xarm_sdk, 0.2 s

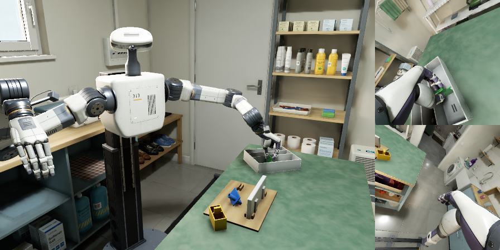R 378 -528 270, 0 0 -100, 100 0 0, 96, tips 15 -12 123, 21 106 124, 4 106 125, -13 107 122, -28 104 102. L 561 406 70, -2 0 -100, -50 -87 1, 14, tips 15 -30 125, 24 -59 126, 6 -60 126, -10 -43 56, -22 -41 51. Base. Camera 1152 -723 600, -68 67 -30, 70 72 0
right.set_servo_cartesian([377.6, -528.2, 270.4, 180.0, 0.0, 90.0])
right.set_gripper_position(850)
right.move_thumb(14.9, -12.0, 123.1)
right.move_index(21.1, 105.6, 124.2)
right.move_middle(3.9, 106.3, 125.3)
right.move_ring(-12.5, 106.7, 121.6)
right.move_little(-28.1, 104.3, 102.2)
left.set_servo_cartesian([560.7, 405.8, 70.0, 179.6, 1.2, -30.1])
left.set_gripper_position(121)
left.move_thumb(15.2, -30.5, 125.0)
left.move_index(24.5, -58.8, 125.6)
left.move_middle(6.4, -59.5, 125.6)
left.move_ring(-10.2, -43.0, 56.0)
left.move_little(-21.8, -41.4, 50.7)
base.move(0.0, 0.0, 0.0)

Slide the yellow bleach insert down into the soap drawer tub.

right.set_servo_cartesian([377.5, -528.2, 270.4, 180.0, 0.0, 90.0])
left.set_servo_cartesian([560.7, 405.8, 70.2, 179.6, 1.2, -30.1])
left.set_gripper_position(137)
left.move_thumb(15.2, -31.2, 124.9)
left.move_index(24.4, -61.1, 125.5)
left.move_middle(6.4, -61.5, 125.6)
left.move_ring(-10.2, -40.0, 60.0)
left.move_little(-21.8, -40.4, 53.7)
base.move(-0.1, 0.2, 0.0)
